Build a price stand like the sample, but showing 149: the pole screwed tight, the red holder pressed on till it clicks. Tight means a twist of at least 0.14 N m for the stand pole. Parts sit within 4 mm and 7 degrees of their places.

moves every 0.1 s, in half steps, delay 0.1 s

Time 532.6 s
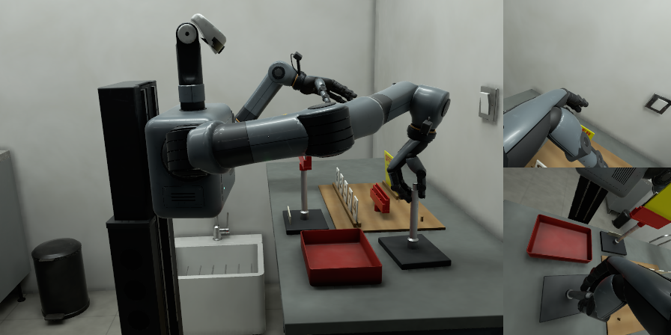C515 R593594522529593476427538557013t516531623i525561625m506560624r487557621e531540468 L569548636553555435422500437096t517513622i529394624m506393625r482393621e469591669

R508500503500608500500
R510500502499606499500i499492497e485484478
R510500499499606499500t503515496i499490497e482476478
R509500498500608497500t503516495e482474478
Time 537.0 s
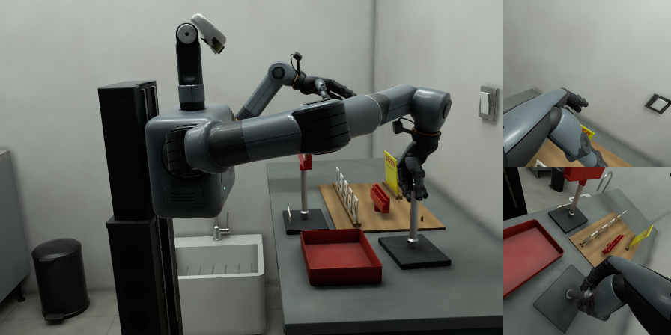C515 R593594522506593463485537592011t516533623i525561625m506559624r487554621e529538463 L569548636553555435422500437096t517513622i529394624m506393625r482393621e469591669

R504500499499552501500t506536483i498477490m500490495
R504500499497556500500t505531486i498479492m500491496
R504500499497554500500t504527489i499482493m500492497
R504500499497554500500t504528488
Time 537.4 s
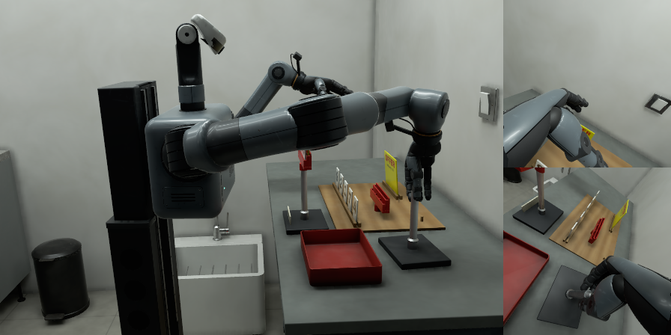C515 R593594522491593464521537590011t516533623i525562625m506559624r487554621e527536461 L569548636553555435422500437096t517513622i529394624m506393625r482393621e469591669

R506500497497556500500t505531487i498479492m500491496e490478495
R506500497497556500500t504527489i499482493m500492496
R504500496497554500500t505529487i498480492
R504500496499556501500t506532485i498479491m500491495
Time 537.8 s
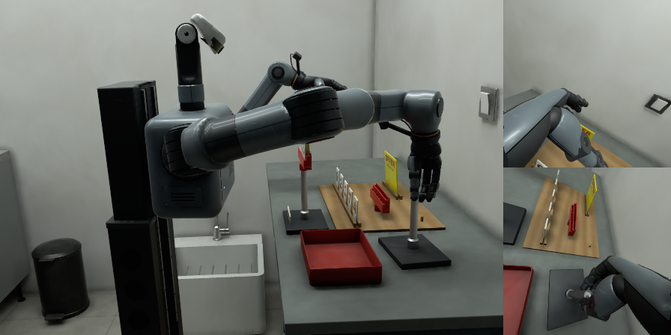C515 R593594522478593471556537574011t515533623i525562625m506559624r487554621e525532459 L568548636553555435422500437096t517513622i529394624m506393625r482393621e469591669

R506500495499556501500t507533485i498478491m500490496
R506500495499556501500t508534483i498478490m500489495
R505500493497554503500t509536482i498477490m500488495e497484506
R505500493497540503500e497480508
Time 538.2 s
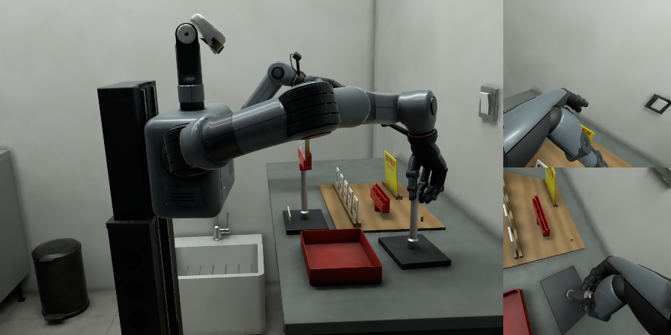C515 R593594522468593483582536545010t513533623i525561625m506560624r487554621e523530458 L568548636553555435422500437096t517513622i529394624m506393625r482393621e469591669

R505500493497526503500e500486508
R503500494497520503500e503496506
R503500494497520503500
R504500496497520503500t513535483i498478490
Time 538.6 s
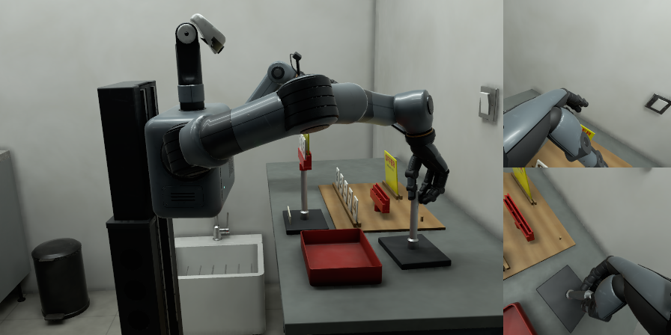C515 R593594522465593490589536528010t512534623i525561625m506560624r487554621e522527458 L568548636553555435422500437096t517513622i529394624m506393625r482393621e469591669

R503500494497520503500
R503500494497520503500
R503500500500494500500
Rt514534484i498479491
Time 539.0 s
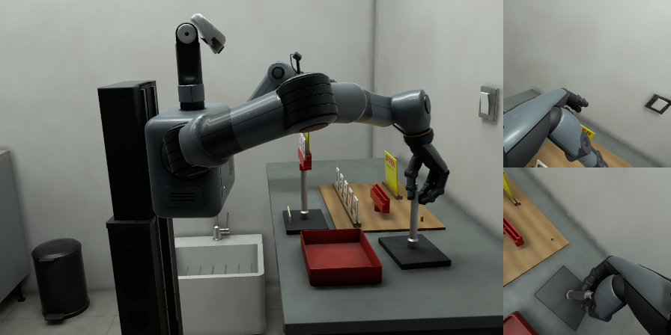C515 R593594522465593494592535517010t512534623i525560625m506560624r487554621e522526458 L569548636553555435422500437096t517513622i529394624m506393625r482393621e469591669

hold
hold
Rt514535483
R501500499498498504500t509522492i499487495m500493497
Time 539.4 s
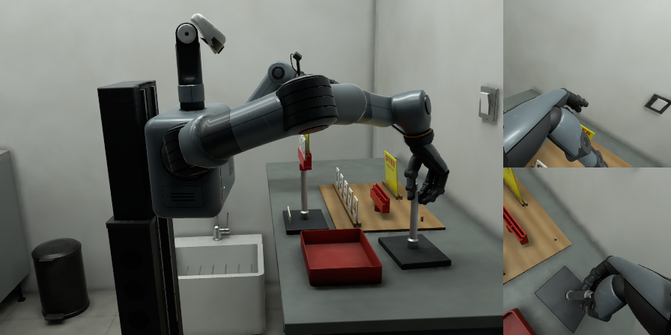C515 R593594522466594492591535523010t513534623i525560625m506559624r487554621e522527457 L569548636553555435422500437096t517513622i529394624m506393625r482393621e469591669

R504502499495488507500t502504499i500498499m500499499
R504502499493482507500t500499500i500501500m500501500r500501500
R506500497494484505500t500499500i500501500m500502500r500502500
R503492497496486504500t500501500
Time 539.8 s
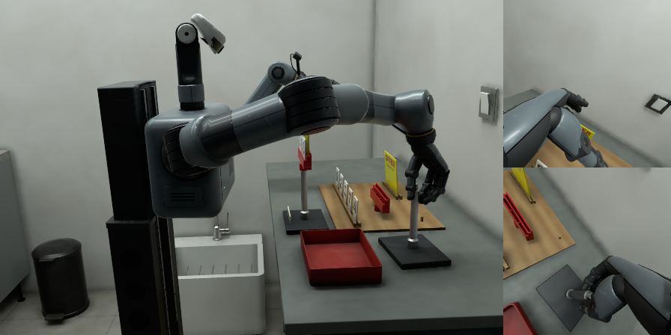C515 R594594522464593487588538530014t512530623i525562625m506559624r487555621e523528458 L569548636553555435422500437096t517513622i529394624m506393625r482393621e469591669

R501472499t500501499i500501500m500502500r500502500
R501450504500498500500t501496499i500505499m500506500r499507500
R506432516502502496500t503489499i501512499m500511500r499516500e495474513
R515442537503504489500t503484501i501515500m500516501r498520500e501474521
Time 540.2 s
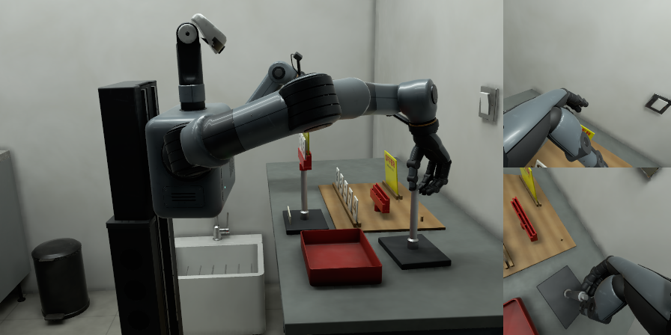C515 R595587522465592485586538533019t513529623i525565624m506564624r486559621e523527460 L569548636553555435422500437096t517513622i529394624m506393625r482393621e469591669

R527486570508508479500t503488501e512492527
R532522593517510474500t502494501i500505500m500507500r499509500e519508529
R527538600524512473500i500501500e519516526
R520538596528514477500e518522519
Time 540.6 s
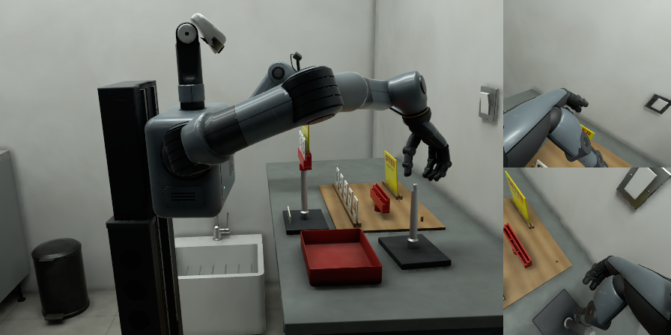C515 R601585539479598496593521530046t516515624i526578624m506578625r485578621e525524466 L569548636553555435422500437096t517513622i529394623m506393625r482393621e469591669

R509536587532512481500e518526513
R502536579535512484500
R497538571533514489500
R492536562534514493500
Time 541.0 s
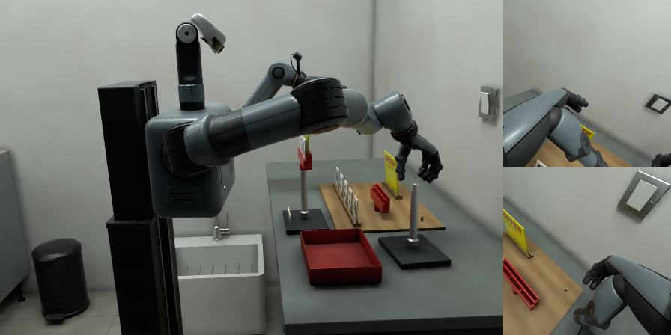C515 R603593558493598520597503523046t517515624i526578625m506578624r485578621e529529469 L569548636553555435422500437096t517513622i529394624m506393625r482393621e469591669

R488536558537514496500
R484534553537514499500
R480534546538514500500
R474536543541514503500
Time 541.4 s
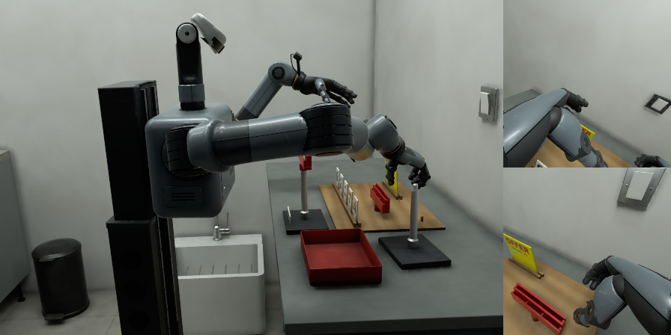C515 R600600572498589545599496512046t517515624i526578625m506578624r485578621e532541469 L569548636553555435422500437096t517513622i529394624m506393625r482393621e469591669

R470538538539514507500
R470534530537514507500
R474526522529512505500
R481518515521508505500e492550497
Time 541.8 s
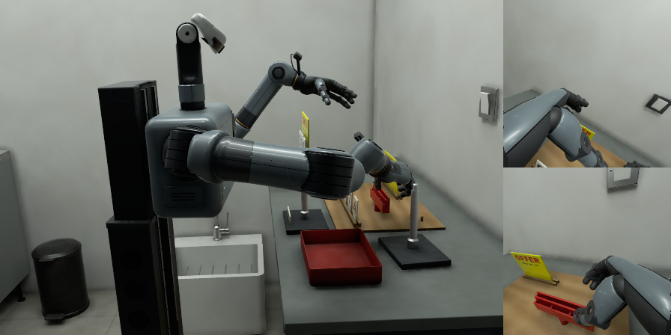C515 R593607580500573568600499501046t517515624i526578625m506578624r485578621e531561465 L569548636553555435422500437096t517513622i529394624m506393625r482393621e469591669

R491510508511504503500e496522498
R497506503e499512501
R499502501501500501500e497506497
hold
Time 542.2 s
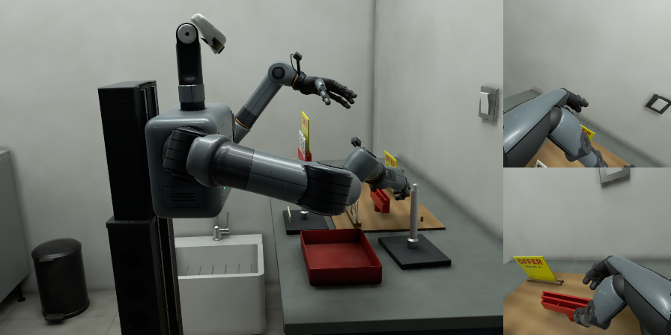C515 R592609582501568573600501498046t517515624i526578625m506578624r485578621e530568465 L569548636553555435422500437096t517513622i529394624m506393625r482393621e469591669

hold
hold
R498514515
R497528532501500499500t500504500i500498500m500497500r500497500
R498536542t500506500i500495500m500495500r500495500
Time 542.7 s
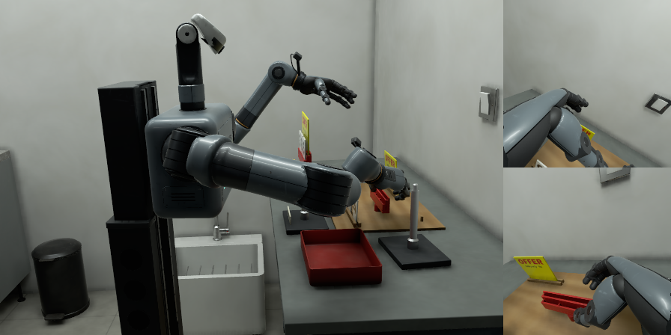C515 R591610583500568574600501498046t517515624i526578625m506578624r485578621e530570466 L569548636553555435422500437096t517513622i529394624m506393625r482393621e469591669

R501538545501500499500
R501532537t500501500i500499500m500499500r500496500
R500524527t501509499i500496500m500498500r500495500e503514527
R499516517t500501500i500498500m500498500r500498500
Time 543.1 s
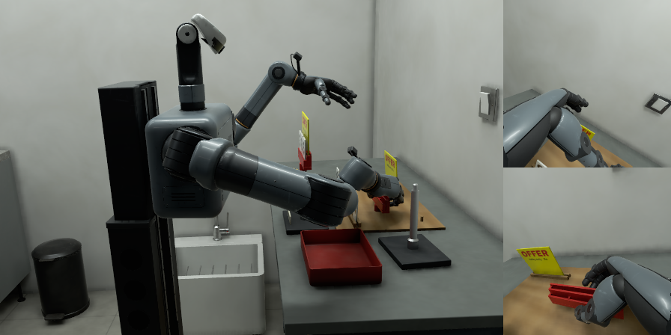C515 R591617593501567574600501499037t517520624i526574625m506573624r485574621e531578474 L569548636553555435422500437096t517513622i529394624m506393625r482393621e469591669

R500508508t500506500i499493500m500492500r501494500
R498504504t499509500i499489500m500488500r501489500
Rt500511500i499488500m500488500r501489500
R500500500t501509498i500495499m500498499r500495500
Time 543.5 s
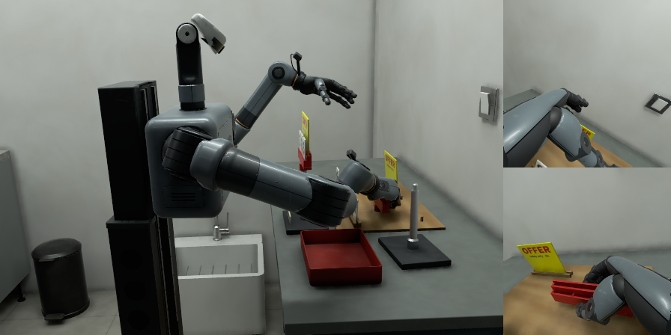C515 R591620595501567574600500498024t517526624i525568625m506567625r486567621e531579477 L569548636553555435422500437096t517513622i529394624m506393625r482393621e469591669

Rt503525490i499488495m500495496r500495498
Rt505539480i498480491m500491495r501493498
Rt505540479i498477490m500488495r501492497
R500498500t505539479i498475489m500487495
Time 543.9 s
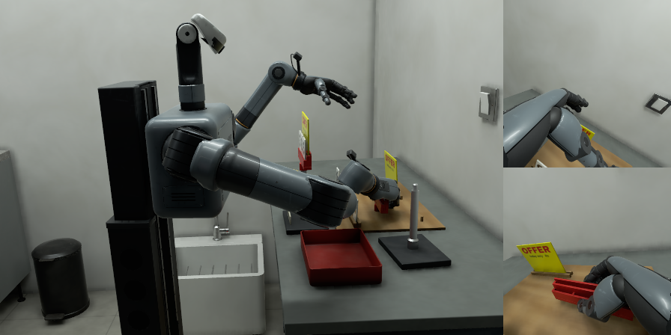C515 R591620595501567574600500498016t517532623i525564624m506564624r486563621e531579477 L569548636553555435422500437096t517513622i529394624m506393625r482393621e469591669

R500494500m500486495
R500490500
R500484500
R500478500
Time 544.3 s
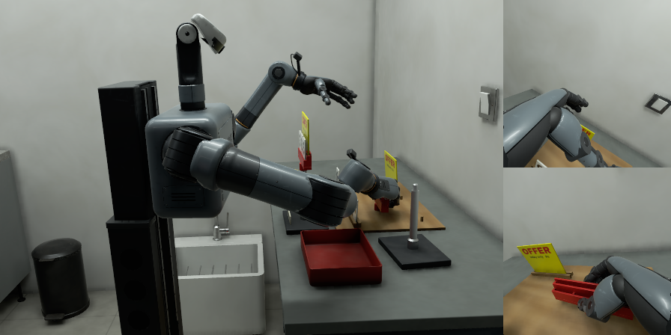C515 R591619595501567574600500498015t517532623i525564624m506564624r486562621e532578477 L569548636553555435422500437096t517513622i529394624m506393625r482393621e469591669

R499470499
R497464500
R499460501
R501466501
